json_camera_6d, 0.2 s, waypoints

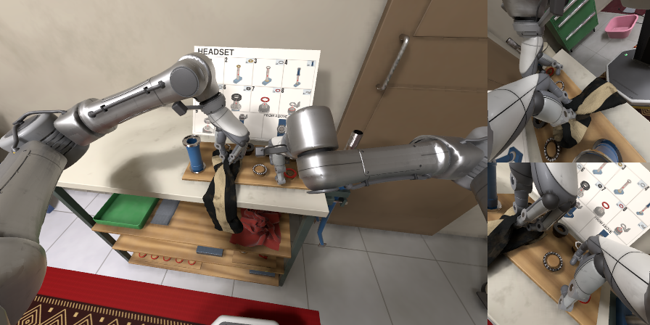R 90 26 537, 0 74 67, -9 -67 74, 30, tips 14 19 122, 16 83 123, 7 47 80, -11 44 71. L -47 -7 525, -20 70 68, -94 -33 5, 0, tips 18 -46 134, 27 -55 136, 7 -54 136, -11 -52 132. Base. Head 5 42. Camera 392, 0 -74 -67
{"right": {"position": [0.090, 0.026, 0.537], "rotation": [-0.996, 0.055, -0.068, -0.087, -0.672, 0.735], "gripper": 0.030, "thumb": [0.014, 0.019, 0.122], "index": [0.016, 0.083, 0.123], "middle": [0.007, 0.047, 0.080], "ring": [-0.011, 0.044, 0.071]}, "left": {"position": [-0.047, -0.007, 0.525], "rotation": [-0.260, 0.634, -0.729, -0.944, -0.326, 0.053], "gripper": 0.000, "thumb": [0.018, -0.046, 0.134], "index": [0.027, -0.055, 0.136], "middle": [0.007, -0.054, 0.136], "ring": [-0.011, -0.052, 0.132]}, "base": [0.000, 0.000, 0.000], "head": [0.088, 0.732]}

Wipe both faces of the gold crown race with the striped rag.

{"right": {"position": [0.091, 0.031, 0.542], "rotation": [-0.996, 0.057, -0.063, -0.085, -0.669, 0.738], "gripper": 0.029, "thumb": [0.014, 0.020, 0.124], "index": [0.015, 0.083, 0.124], "middle": [0.007, 0.047, 0.079], "ring": [-0.011, 0.044, 0.071]}, "left": {"position": [-0.036, -0.005, 0.524], "rotation": [-0.259, 0.633, -0.729, -0.944, -0.327, 0.052], "gripper": 0.000, "thumb": [0.023, -0.086, 0.110], "index": [0.018, -0.029, 0.122], "middle": [0.005, -0.039, 0.128], "ring": [-0.011, -0.053, 0.132]}, "base": [0.000, 0.000, 0.000], "head": [0.089, 0.731]}
